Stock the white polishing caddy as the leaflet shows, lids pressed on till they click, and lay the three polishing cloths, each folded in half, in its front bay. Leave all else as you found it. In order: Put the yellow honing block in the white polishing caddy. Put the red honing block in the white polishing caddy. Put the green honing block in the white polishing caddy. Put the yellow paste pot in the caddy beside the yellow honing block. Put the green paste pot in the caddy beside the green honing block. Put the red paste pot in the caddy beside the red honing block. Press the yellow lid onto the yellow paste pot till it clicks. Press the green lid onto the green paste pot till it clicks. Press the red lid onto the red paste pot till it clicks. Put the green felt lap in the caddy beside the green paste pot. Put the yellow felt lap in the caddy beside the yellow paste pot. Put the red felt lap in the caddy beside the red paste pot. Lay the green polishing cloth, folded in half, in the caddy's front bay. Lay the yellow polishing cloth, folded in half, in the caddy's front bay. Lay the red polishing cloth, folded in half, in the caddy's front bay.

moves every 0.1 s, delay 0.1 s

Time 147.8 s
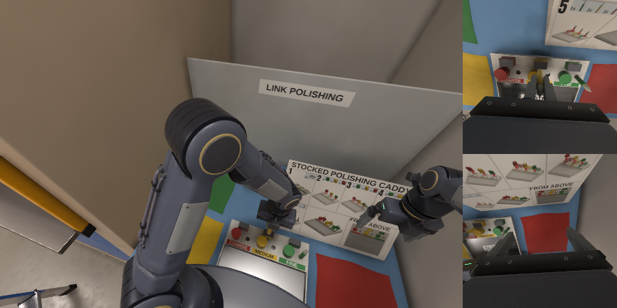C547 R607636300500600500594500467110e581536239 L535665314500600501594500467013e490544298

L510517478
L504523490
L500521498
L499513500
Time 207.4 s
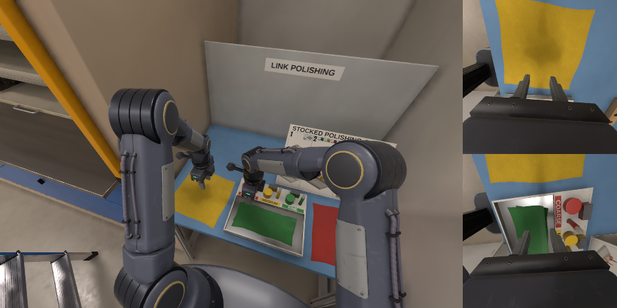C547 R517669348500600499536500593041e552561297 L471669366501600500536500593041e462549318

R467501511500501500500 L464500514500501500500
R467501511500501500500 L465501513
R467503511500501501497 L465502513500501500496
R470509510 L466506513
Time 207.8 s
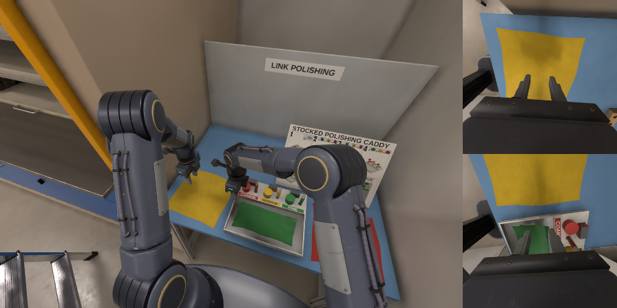C547 R503670353501600500537500593037e542567301 L455669372500600500537500593038e455551321

R474517509 L469512512
R481525506501501500500 L477523508
R490531503 L486531504
R496533500 L494535501
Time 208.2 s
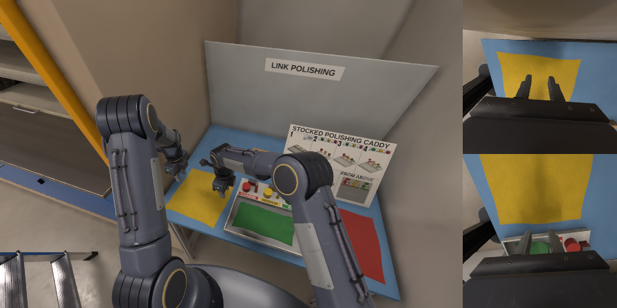C547 R492676357500600499538500592034e534576305 L443675377501600500538500593034e449557326

R499533500 L498535500
R500528499 L499531499
R500523499 L500524499
R500515499 L501515499
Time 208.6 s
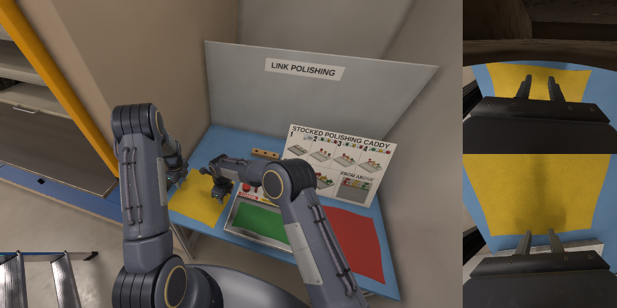C547 R491689358500600500538500592034e531585308 L441688378500600500538500593034e448566334

R501509499 L501509499
R501503499 L500503499
hold
hold
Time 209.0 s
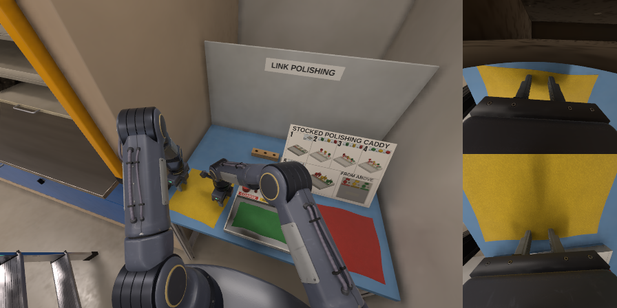C547 R491695358500600500538500592034e530588309 L441695378500600500538500593034e448570336

hold
hold
L501499499
R502498499 L502499499
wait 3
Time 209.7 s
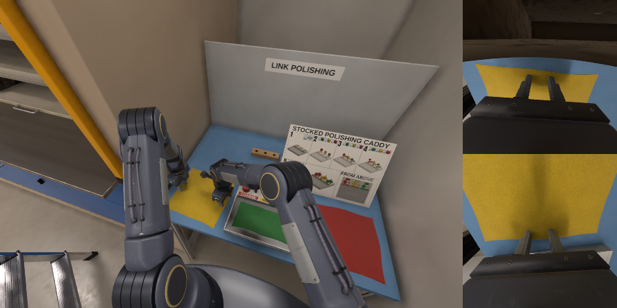C547 R491695358500600500538500592034e530588309 L441695378500600500538500593034e448570336

R500500498 L500499498
R500501498 L500500498
R500502498 L499501497
R500502498 L500502498
R500503498 L500502498
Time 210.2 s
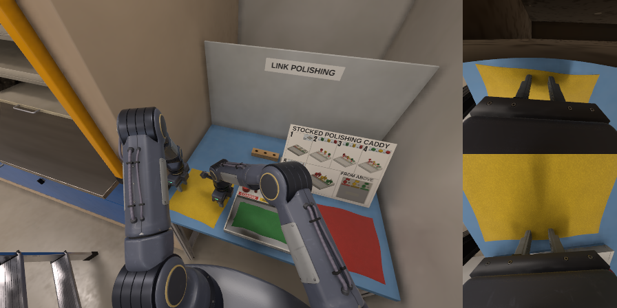C547 R491695357500600500538500592034e530588309 L441695378500600500538500593034e448570336

R501503499 L501502499
R501503499
hold
R501503499500500500495 L501502499500500500496
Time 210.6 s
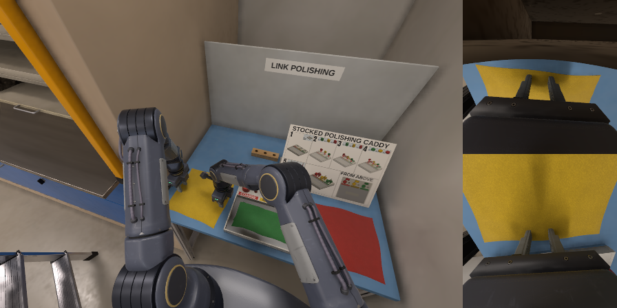C547 R491696358500600500538500592034e530589309 L441696378500600500538500593034e448570337

hold
hold
hold
R501502498500500500495 L501502499500500500494
hold
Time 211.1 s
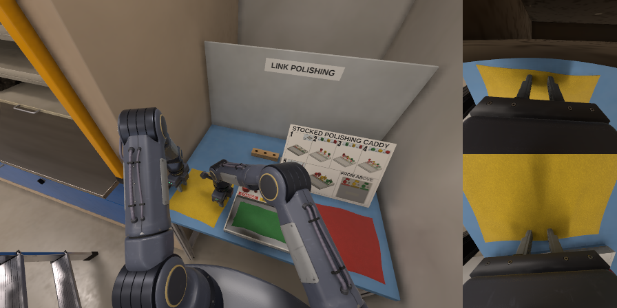C547 R491696358500600500538500592030e530589310 L441696378500600500538500593031e448570337

R501502499500500500495 L501501499500501500495
hold
R501502498500500500496 L500501498500500500496
hold
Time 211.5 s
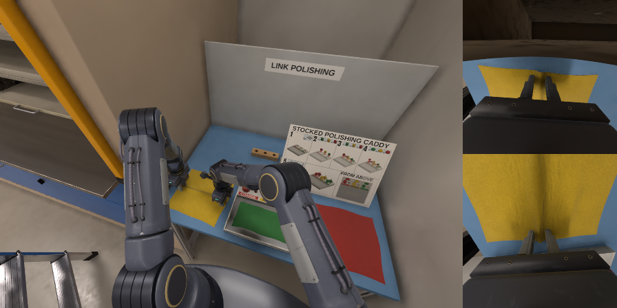C547 R491696358500600500538500592022e530589309 L441696378500600500539500592023e448570337

R501502498500499500494 L500502498500500500495
hold
R501502499500500500496 L501501499500500500495
hold
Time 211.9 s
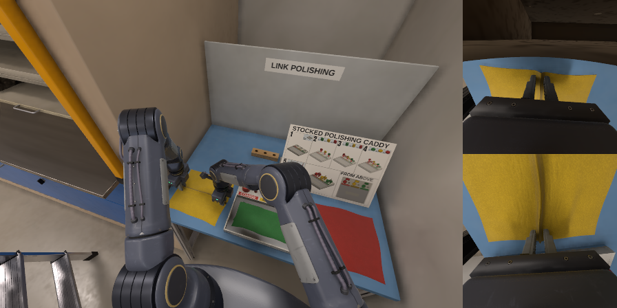C547 R491696358500600500538500593015e530589309 L441696378500600500538500592016e448570337

R501503498500500500497 L501502499500500500497
hold
R501502498500500500497 L500502498500500500497
hold
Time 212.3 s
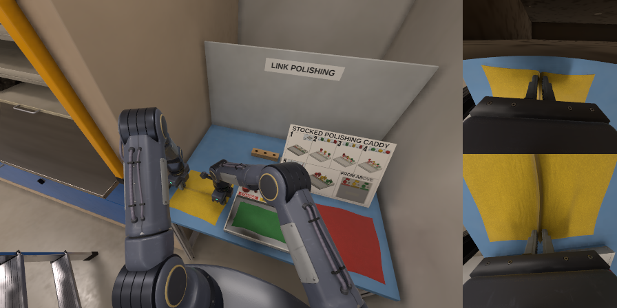C547 R491696358500600500538500593009e530589309 L441696378500600500538500592009e448570337

hold
L500501498
hold
L500502498
hold
hold
hold
R501503499
hold
hold
R501502499
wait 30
R501503499
hold
R501502499
hold
hold
hold
hold
hold
hold
hold
hold
hold
hold
L500501498
hold
R501501499
L500500498
R501499499 L500498498
R501497499 L500496498
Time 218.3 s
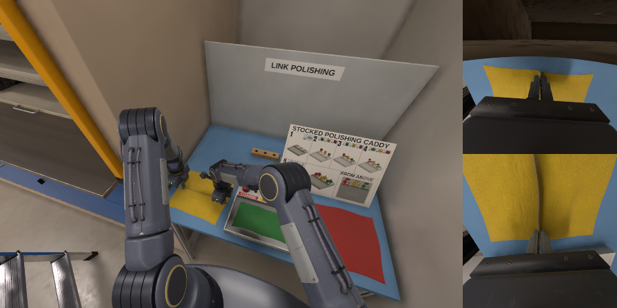C547 R491696357500600500538500592003e530589309 L441695378500600500538500592003e448570337

R501494499501500500495 L501493499
R501490498 L501489499
R501486498500500500500 L501485499
R501482499 L500482499
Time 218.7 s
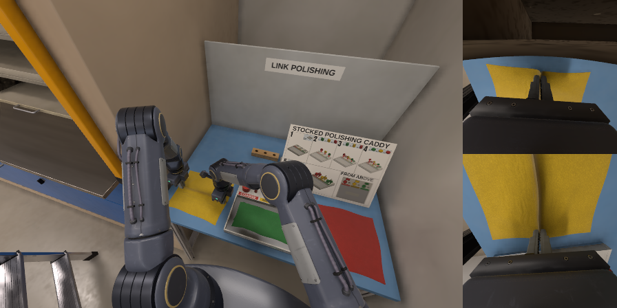C547 R491693357500600500538500592002e530587308 L441692378500600500538500592003e448568335

R501479499 L501479499
R500476498 L501476499
R500475498 L500475499
R500474499 L500474499
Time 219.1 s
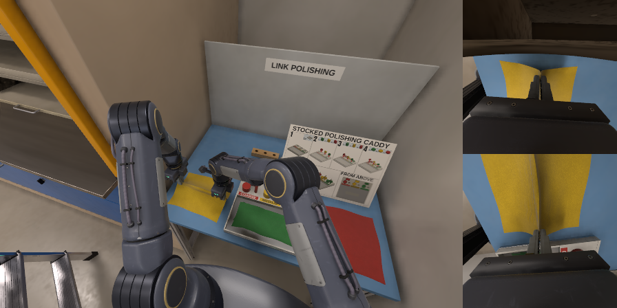C547 R491684357500600500538500592002e531582307 L441684378500600500538500592003e449563331

R501473499 L500472499
R501472499 L501471499
R501471499 L501471499
R501471499 L500471499
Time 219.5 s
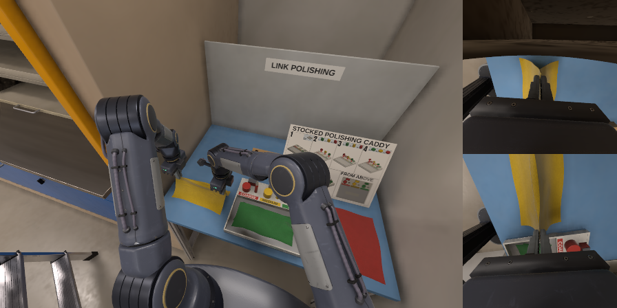C547 R491673357500600500538500592002e533575304 L441672378500600500538500592003e449556326

R501471499 L500471499
R501472498 L501472499
R502472496 L502472496499500500500
R504474493 L503474492
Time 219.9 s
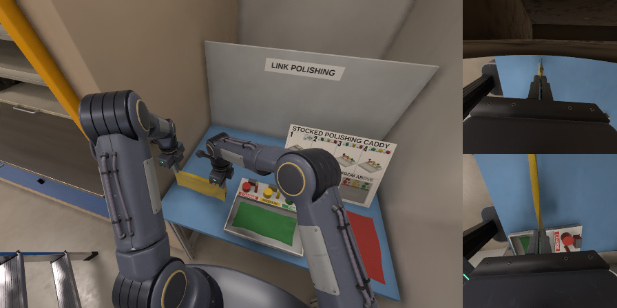C547 R491661357500600500538500592002e535570301 L441661378500600500538500592003e448551319

R508481485 L507481485500499500500
R511487479 L511489478
R513494476500499500500 L513494475
R514497475 L514497474500499500500
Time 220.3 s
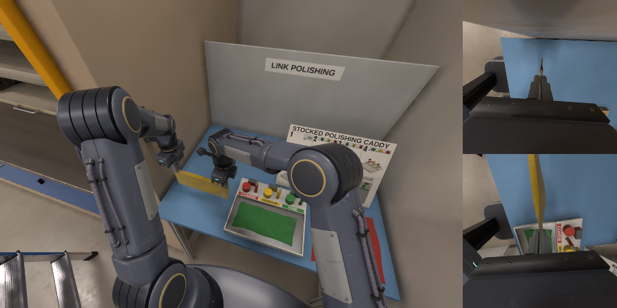C547 R494654351500600500538500593002e538562297 L444654371500600500538500593003e448545312

R515499474 L514499474
R516499475500499500500 L515499474
R517499475 L516498474
R517499476 L516498475500499500500
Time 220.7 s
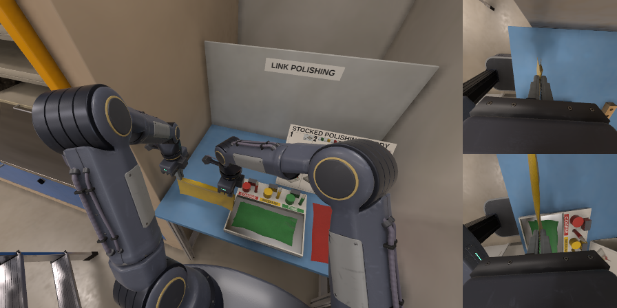C547 R499654342500600500537500593002e544555291 L449654362500600500537500593003e448541305

R518499478 L517499477
R520500479500499500500 L519499478
R522500480 L521499479
R522499481 L521499480500499500500
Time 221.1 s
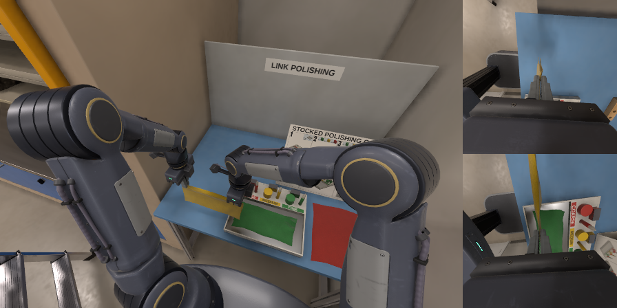C547 R507654332500600501536499593002e549549286 L457654352500600500536500593003e448538299

R523499481 L522499481
R523500482499499500500 L522499481
R523500483 L523500482
R523500483 L522500482500499500500
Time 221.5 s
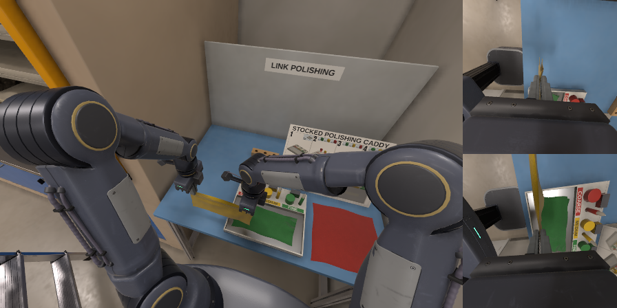C547 R517654325500600500535500594002e556545280 L466654344500600500535500594003e448537295

R524500482 L523499481
R523500482 L522499481
R523500482500499499500 L523499482
R523500483 L522500482
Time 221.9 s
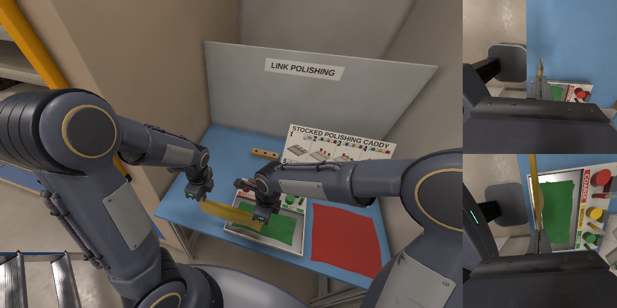C547 R526654318500600500535500594002e562542275 L475654337500600500534500594003e450536292

R523500483500499500500 L522500482500499500500
R523499482 L522500481
R523499482 L523499482
R523500483 L523499482
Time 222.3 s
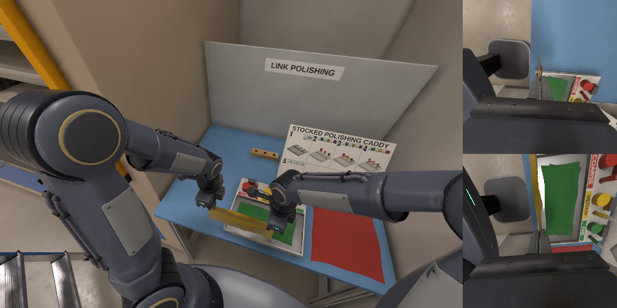C547 R535654311500600500534500594002e568540268 L484654330500600500533500594003e453535291

R523502483 L522501482
R522504483500499500500 L521504482500499500500
R520507484 L520507483
R518509486 L518509485
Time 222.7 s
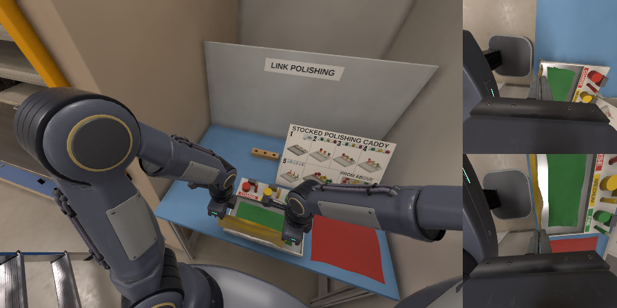C547 R543655306499600500533500594002e573538262 L492655324500600500533500594003e458534290

R515510488 L514509488
R512509489 L512509489
R509507492 L509508491
R507506493 L507507493
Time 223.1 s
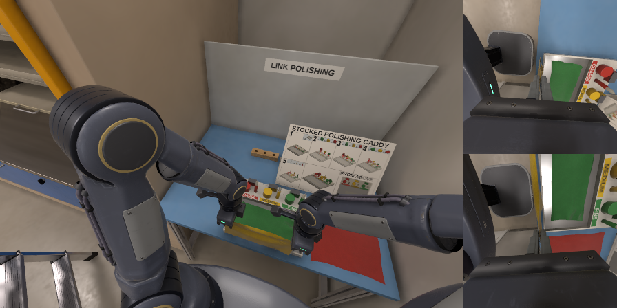C547 R550659301499600500533500595002e576538260 L499658318500600500532500595003e465535291

R505504496 L504504496
R503503497 L502502497
R501501498
hold
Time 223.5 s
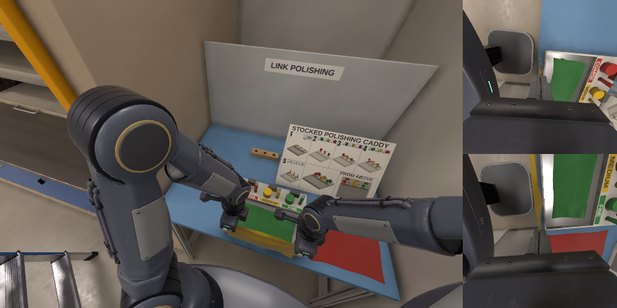C547 R552662299499600500533500595002e576539261 L501661317500600500532500595003e469535292

L500499499
hold
hold
hold
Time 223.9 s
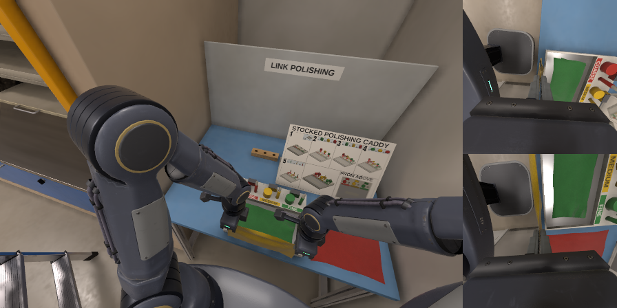C547 R552662299500600500533500594002e576539261 L501661316500600500532500595003e469535292

L499500499
R499500500 L498500499
hold
L499500500
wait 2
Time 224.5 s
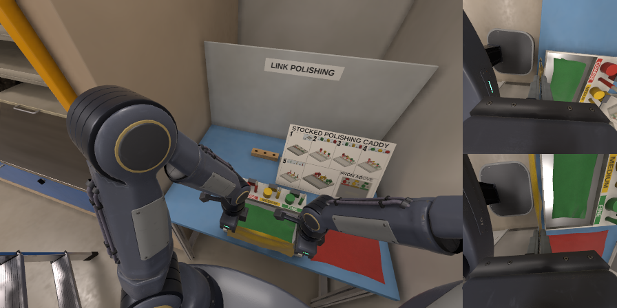C547 R552662299500600500533500594002e576539261 L501661316500600500532500595003e469535292

hold
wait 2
R500500499 L499500500
R500502500 L500502500
R500504503 L500505502
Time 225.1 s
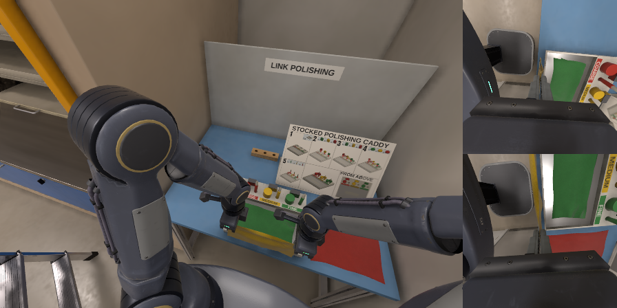C547 R552662299499600500533500594002e576539261 L501661317500600500532500595003e469535292

R501506505500499499500 L501507504
R502506508 L502507507
R503506511 L504507510
R504505513 L504507512
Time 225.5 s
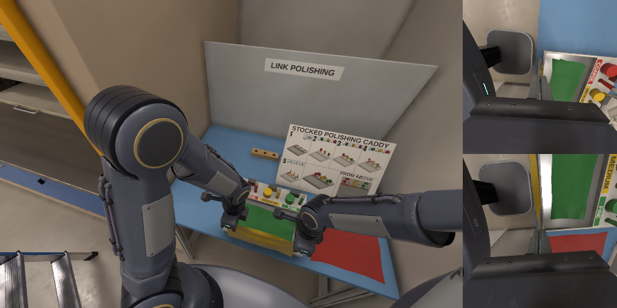C547 R553664301500600500532500595002e576540265 L501664319500600500532500595003e472537294

R505505513 L504506513
R504505513 L504505514
R504505513 L504505513
R504506513 L505506513
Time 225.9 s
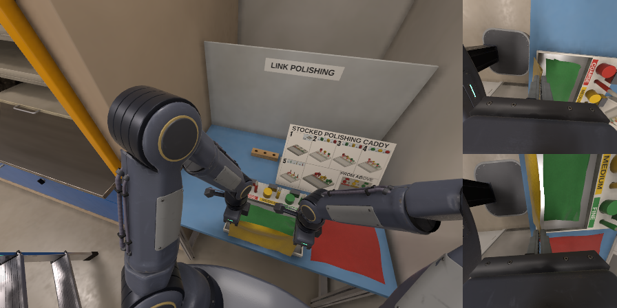C547 R555667307500600500532500595002e576542269 L503666324500600500532500595003e475539299

R504506513 L505506513
R504507512 L504507513
R504507512 L504507512
R504508512 L504507512
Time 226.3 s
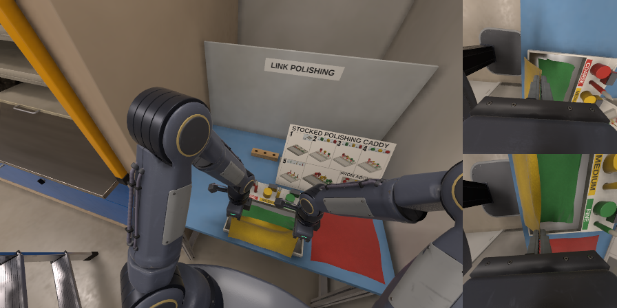C547 R556669312500600500532500595002e577545274 L505669329500600500532500595003e478542303

R504508512 L504508512
R504508512 L504508512
R504508511 L503509511
R504508511 L504509512
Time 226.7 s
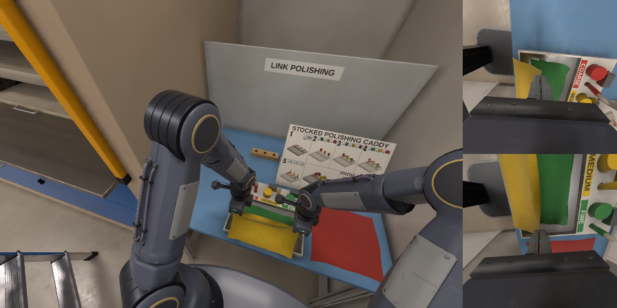C547 R558673318500600500532500595002e577549279 L507673335500600500532500595003e482545308

R504509511 L504509511
R504509511 L504508511
R503509511 L503508511e501510514
R503508511 L503509512e501510514
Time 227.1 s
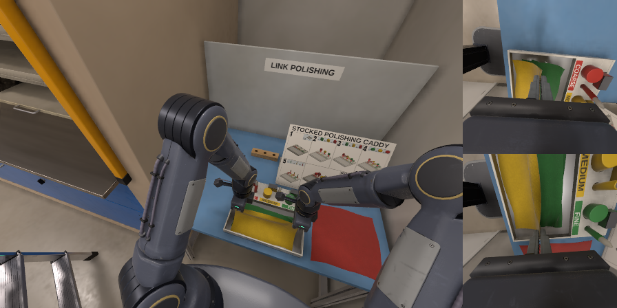C547 R560677322500600500532500595002e578552284 L509676339500600500532500595003e484549312

R503508511 L503510511e504510512
R504509511 L504510511e506511510
R504510511 L504509511
R504510511 L504509511
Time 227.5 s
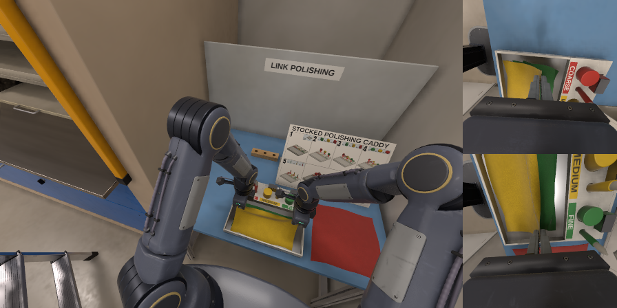C547 R562681328500600500532500595002e578556288 L511681345500600500532500595003e486554317

R503509510 L503510510
R503510510 L503510510
R503510509 L503510509
R503509507 L503509507
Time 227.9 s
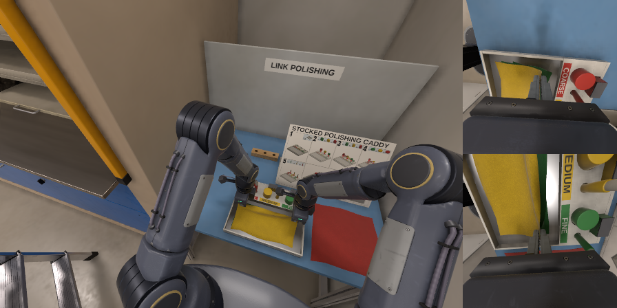C547 R563685332500600500532500595002e579561292 L512685349500600500532500595003e488558321

R502506506 L502507506
R501504503 L501504504
R500502502 L500502502
L500501500
